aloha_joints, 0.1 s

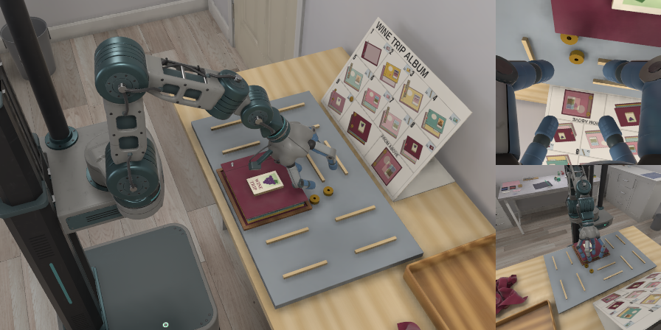R joints 79 -70 -3 128 1 20 -60, 511 -232 126, 56 -10 -82, 55 79 28, 77, tips 0 -48 157, 48 0 157, 0 48 158, -48 0 158. Torso joints 504. Base. Camera 59 -1006 1111, 23 63 -74, 94 -35 0
[1.378, -1.227, -0.047, 2.239, 0.016, 0.348, -1.044, 0.48, 0.000, -0.048, 0.157, 0.048, 0.000, 0.157, 0.000, 0.048, 0.158, -0.048, 0.000, 0.158, 0.504, 0.000, 0.000, 0.000]

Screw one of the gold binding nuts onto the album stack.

[1.306, -1.120, 0.078, 2.052, 0.001, 0.527, -1.089, 0.49, 0.000, -0.048, 0.157, 0.048, 0.000, 0.157, 0.000, 0.048, 0.158, -0.048, 0.000, 0.158, 0.504, 0.000, 0.000, 0.000]
